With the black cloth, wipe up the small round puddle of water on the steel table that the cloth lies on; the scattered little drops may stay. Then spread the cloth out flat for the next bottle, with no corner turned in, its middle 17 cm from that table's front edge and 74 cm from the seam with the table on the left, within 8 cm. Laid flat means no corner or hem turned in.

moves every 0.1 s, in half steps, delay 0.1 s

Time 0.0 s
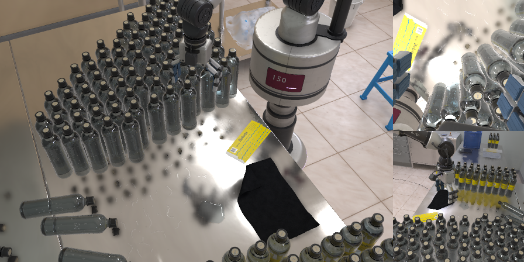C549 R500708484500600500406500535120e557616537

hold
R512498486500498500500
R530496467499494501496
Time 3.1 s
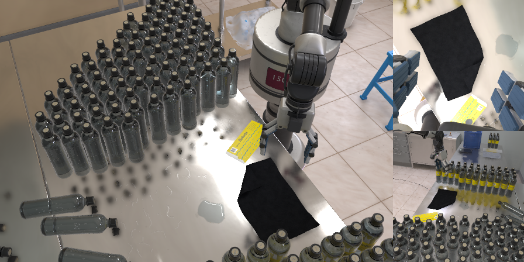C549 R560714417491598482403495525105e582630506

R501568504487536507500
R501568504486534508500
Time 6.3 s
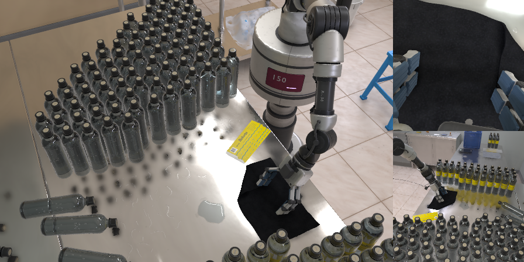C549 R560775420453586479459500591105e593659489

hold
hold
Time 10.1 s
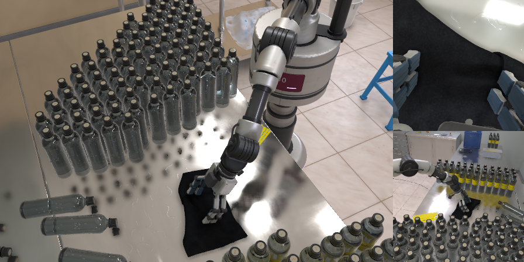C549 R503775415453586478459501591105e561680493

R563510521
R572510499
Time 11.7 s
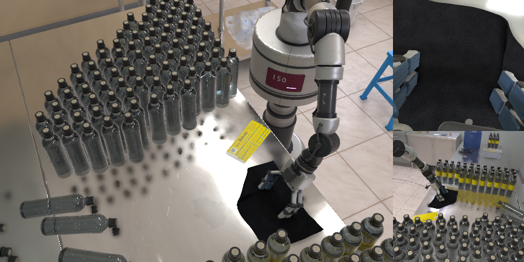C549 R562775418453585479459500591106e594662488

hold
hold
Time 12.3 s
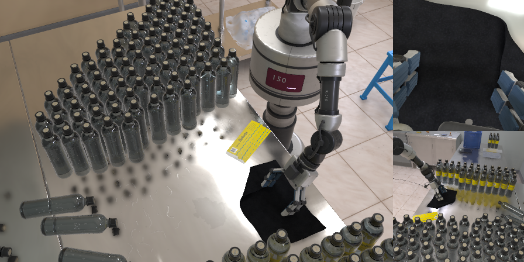C549 R563773419454586479457500590104e595659489

R488484514513474488500
R488490516515470486485
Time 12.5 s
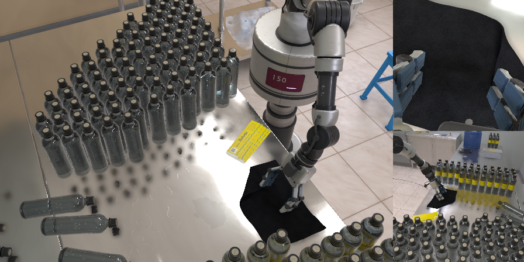C549 R562771420458588479451498587091e593656490

R485494519518468487500
R486496521518468487486
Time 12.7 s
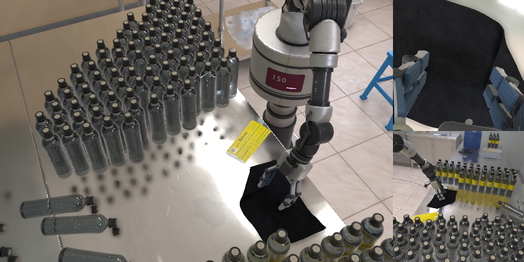C549 R561770422465591479442496581083e590653492

R486496518516468485500
R486496518516468485486
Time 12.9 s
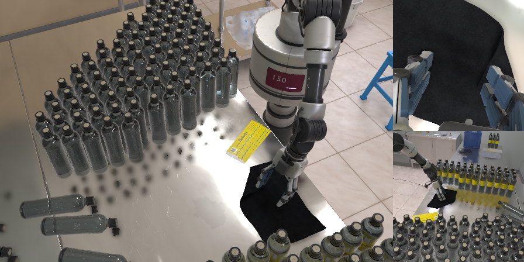C549 R560770424471594481433494574074e587651493

R485496519516468485500
R485496519516466485486
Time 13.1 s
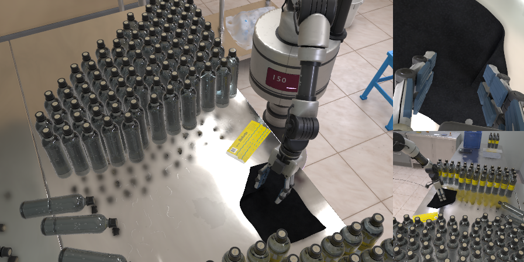C549 R558769425478596484425494566066e584650494

R486496518516466485500
R486496518518466487486
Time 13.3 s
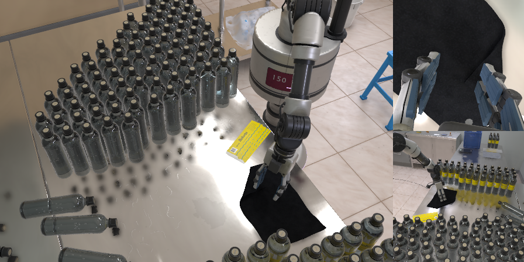C549 R557769427484598487418495557057e580650494

R486496521519468485500
R488496519516468485500
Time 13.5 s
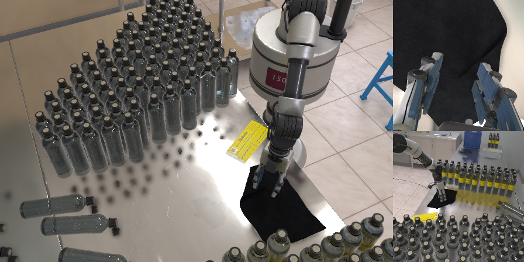C549 R556768429490599491412495547048e578650495

R488496516515472486500
R491498514512476489500
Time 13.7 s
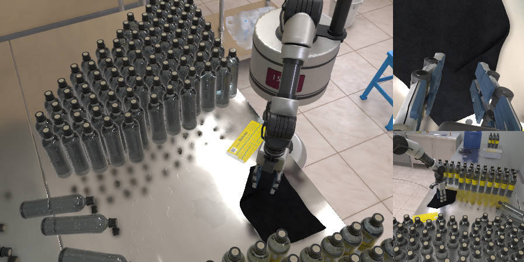C549 R554768431496600496407498537046e575652495

R494500508507486493500
hold
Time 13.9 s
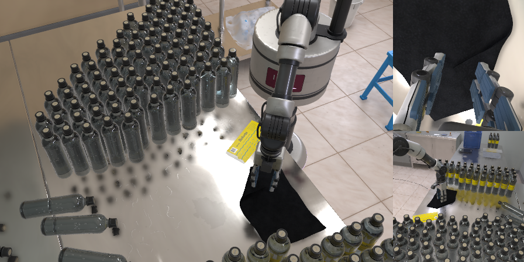C549 R553768432500600500405500530046e573653495

hold
hold
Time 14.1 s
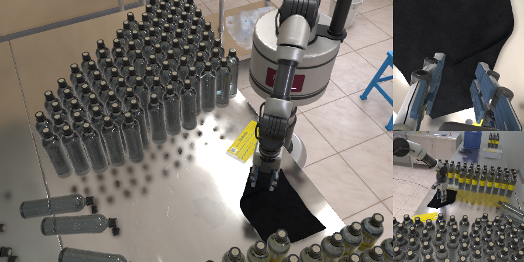C549 R553768432500600500404500529046e572654495

R503506500500502503485
R504514499501502507479
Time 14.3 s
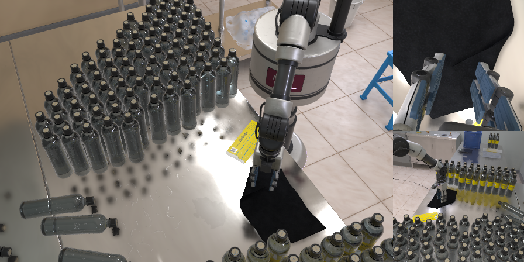C549 R553768432500600500404500529046e572654495

R510522499502504509500
R509526498502504509500
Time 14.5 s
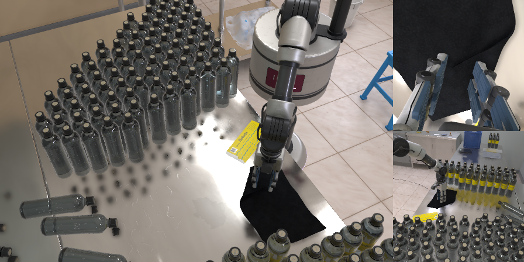C549 R554769432498600501405498530035e573654494

R506524500
R503522500501502504500
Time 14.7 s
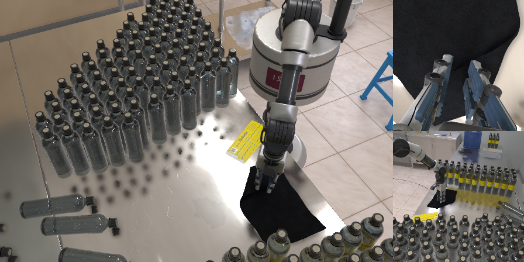C549 R555772432495600502405495531025e575656493

R501514499
R500512500500500500510
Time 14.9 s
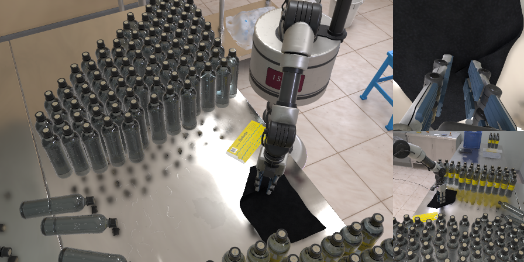C549 R555774432494600502405494532025e575657493

R496506501
R493506504500500497519
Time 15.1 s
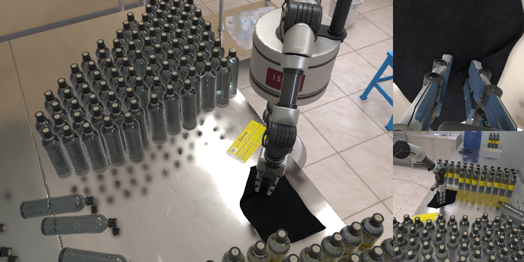C549 R555774432494600502405494532028e575658492

R490506504500500497500
R488506505500500497516
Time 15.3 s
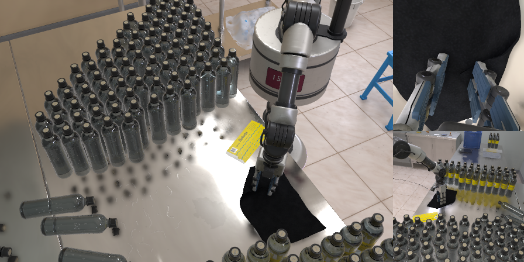C549 R554774432495600502405495532042e575658492

R487506507500500497500
R487508507500500497517
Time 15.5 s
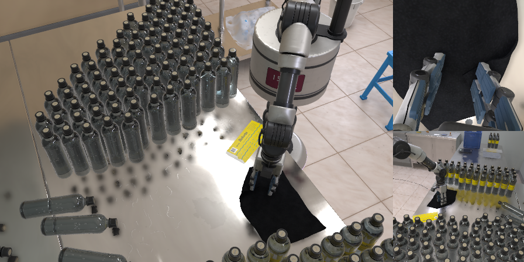C549 R553774433496600501405495532051e574658493

R488508505
R488508505499500499516
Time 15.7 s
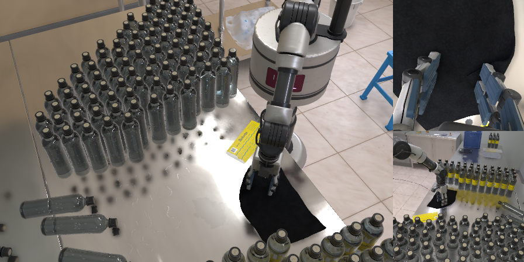C549 R552774433496600501405496532062e573658493

R488508505
R487508507499500499516
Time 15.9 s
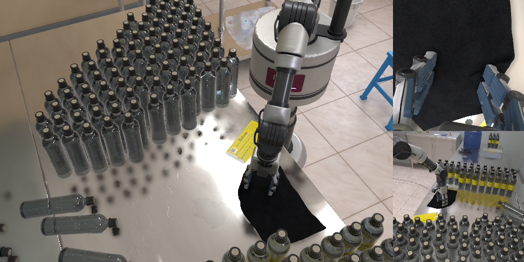C549 R551775433497600501405497532071e572658493

R488510505
R488508505501500499507
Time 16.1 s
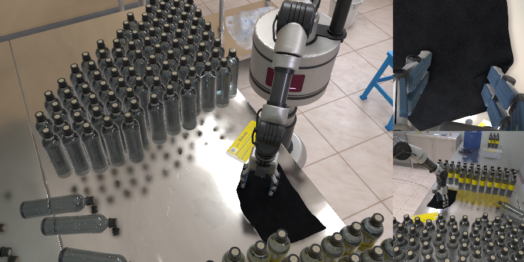C549 R549775434497600500405497532084e571658493

R490506504
R491502502
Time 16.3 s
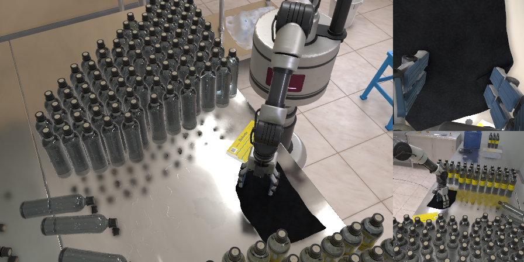C549 R549776434498600501405497532087e570659494

R494492503499500499500
R491482502499500496500
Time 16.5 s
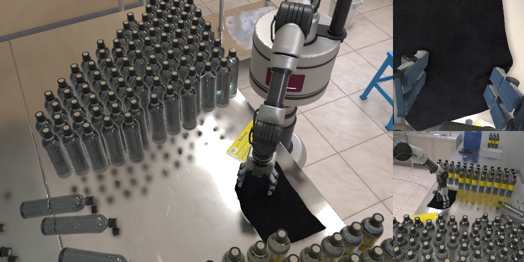C549 R548776435498600501405497532087e570659494

R479480506
R467488511
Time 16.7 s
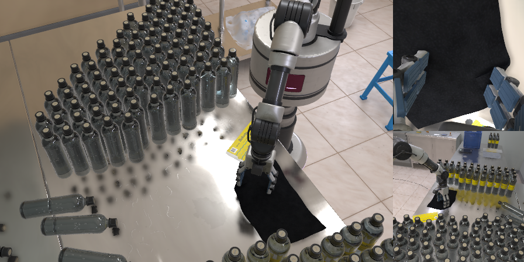C549 R547774435499600500405499532087e569658494

R458504514499500499500
R458514514
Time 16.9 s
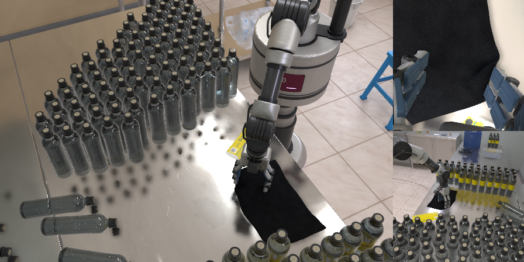C549 R543773436500600500405500532087e567657495

R471514510
hold
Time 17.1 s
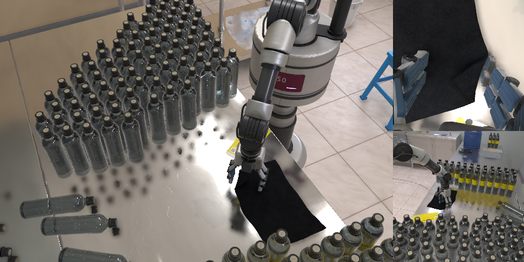C549 R539774437500600500405500532087e565658496

hold
hold
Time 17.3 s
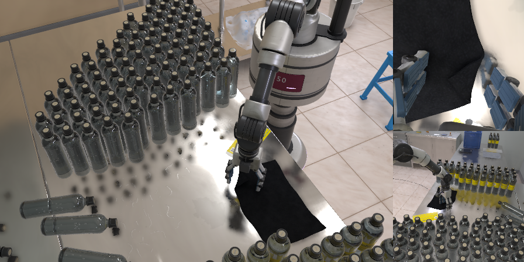C549 R539775438500600500405500532087e564659496

hold
hold
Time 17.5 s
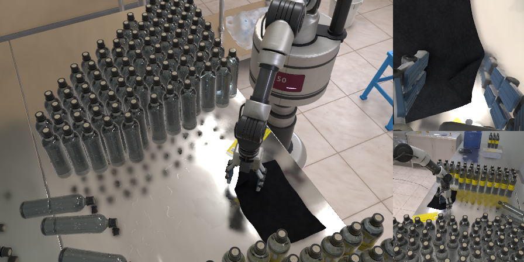C549 R539775438500600500405500532087e564659496

R486502505
R470502509
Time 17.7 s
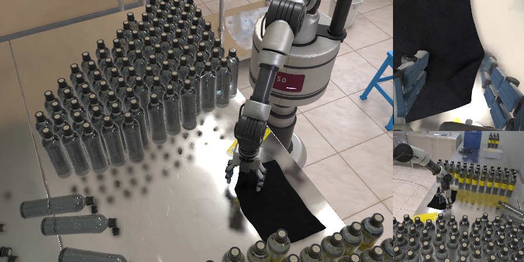C549 R539775438500600500405500532087e564659496

R454502515
R448500518
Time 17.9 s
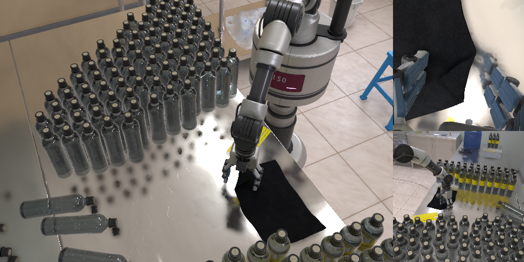C549 R535775439500600500405500531087e562659497

R445500520
R444500519
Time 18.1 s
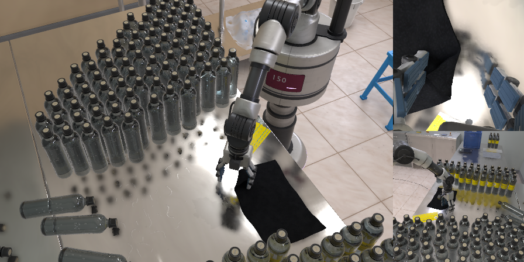C549 R530775441500600500405500532087e560660498

R443502517
R445502517
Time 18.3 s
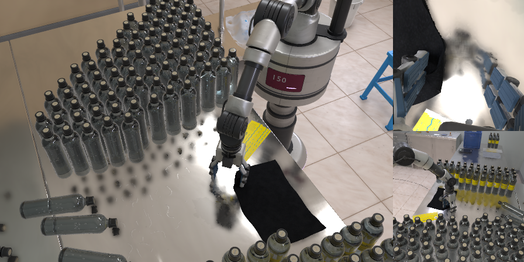C549 R524775442500600500405500532087e556660499

R453502516
R461502514
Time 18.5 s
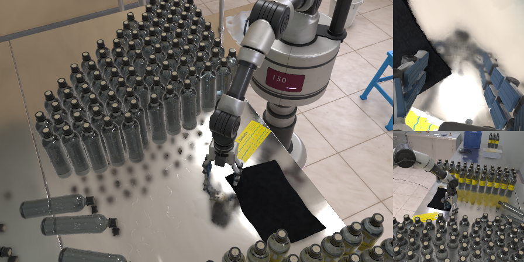C549 R519775444500600500405500531087e554662500

R473504509
R480506505
